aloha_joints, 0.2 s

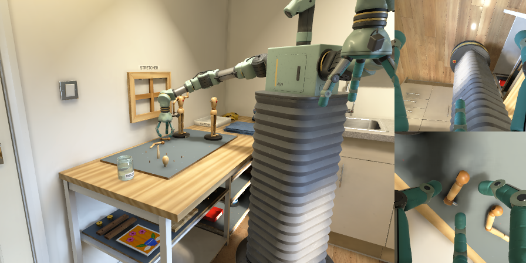R joints 56 69 -80 47 -109 78 80, 388 -698 58, -3 -6 -100, 58 81 -7, 55, tips 0 -36 146, 30 18 147, -31 18 146. L joints 121 67 -105 88 -126 131 -52, 455 472 406, 0 1 -100, 91 -42 -1, 142, tips 0 82 147, 71 -41 147, -71 -41 147. Torso joints 485. Base. Camera 1060 764 475, -51 -82 -24, -85 53 0
[2.117, 1.166, -1.838, 1.538, -2.206, 2.290, -0.903, 1.00, 0.000, 0.082, 0.147, 0.071, -0.041, 0.147, -0.071, -0.041, 0.147, 0.970, 1.212, -1.389, 0.819, -1.907, 1.357, 1.396, 0.39, 0.000, -0.036, 0.146, 0.030, 0.018, 0.147, -0.031, 0.018, 0.146, 0.485, 0.000, 0.000, 0.000]

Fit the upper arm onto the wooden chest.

[2.117, 1.166, -1.839, 1.538, -2.206, 2.290, -0.903, 1.00, 0.000, 0.082, 0.147, 0.071, -0.041, 0.147, -0.071, -0.041, 0.147, 0.968, 1.210, -1.389, 0.811, -1.906, 1.353, 1.393, 0.39, 0.000, -0.035, 0.146, 0.031, 0.018, 0.147, -0.031, 0.018, 0.146, 0.485, 0.000, 0.000, 0.000]
